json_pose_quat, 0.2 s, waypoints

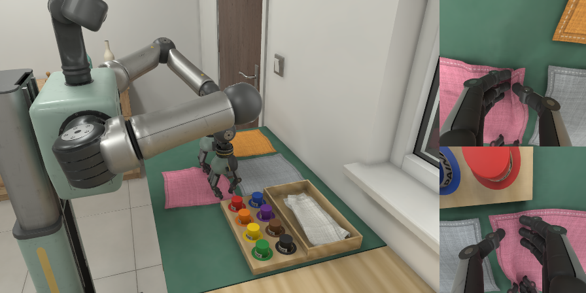R 445 73 25, -1 0 -100, -100 0 1, 23, tips 0 -23 145, 23 20 146, 0 18 146, -23 20 146. L 445 255 18, -2 -1 -100, 100 -1 -2, 1, tips 0 8 141, 23 -11 145, 0 -11 145, -23 -22 147. Base. Camera 174 -890 721, 23 86 -46, 96 -27 -2
{"right": {"position": [0.445, 0.073, 0.025], "rotation": [0.005, 0.706, -0.708, -0.004], "gripper": 0.023, "thumb": [0.000, -0.023, 0.145], "index": [0.023, 0.020, 0.146], "middle": [0.000, 0.018, 0.146], "ring": [-0.023, 0.020, 0.146]}, "left": {"position": [0.445, 0.255, 0.018], "rotation": [0.004, -0.710, -0.704, 0.008], "gripper": 0.001, "thumb": [0.000, 0.008, 0.141], "index": [0.023, -0.011, 0.145], "middle": [0.000, -0.011, 0.145], "ring": [-0.023, -0.022, 0.147]}, "base": [0.000, 0.000, 0.000]}

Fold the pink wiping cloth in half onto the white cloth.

{"right": {"position": [0.444, 0.073, 0.026], "rotation": [0.003, 0.709, -0.705, -0.008], "gripper": 0.029, "thumb": [0.000, -0.023, 0.146], "index": [0.023, 0.022, 0.146], "middle": [0.000, 0.020, 0.146], "ring": [-0.023, 0.023, 0.146]}, "left": {"position": [0.451, 0.256, 0.014], "rotation": [-0.001, -0.711, -0.703, -0.002], "gripper": 0.000, "thumb": [0.000, 0.002, 0.139], "index": [0.023, -0.007, 0.144], "middle": [0.000, -0.007, 0.144], "ring": [-0.023, -0.007, 0.144]}}
